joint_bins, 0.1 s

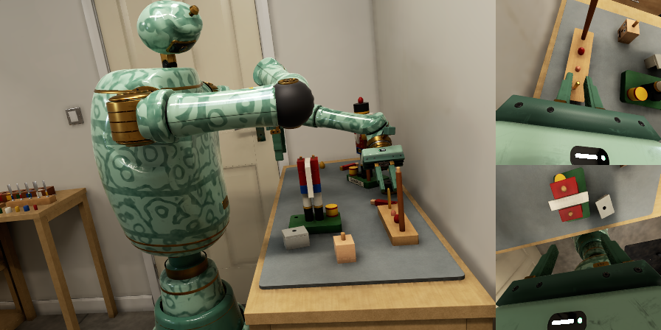R joints 93 3 -79 111 135 -126 153, 319 48 1039, -1 0 -100, -2 -100 0, 81. L joints 78 25 -85 56 142 -70 -57, 600 84 898, 0 -71 -70, -100 0 0, 22. Torso joints 328. Base. Camera 425 -958 1255, -19 95 -23, 97 16 -15

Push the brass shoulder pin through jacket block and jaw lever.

128 128 128 128 128 128 128 188 128 128 128 129 128 128 128 0 128 128 128 128
